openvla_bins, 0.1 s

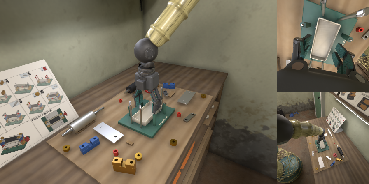R 39 54 693, 5 87 48, 82 24 -52, 75. Base. Camera 464, -5 -87 -48

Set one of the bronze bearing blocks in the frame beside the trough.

126 116 117 128 132 130 163 128 128 128
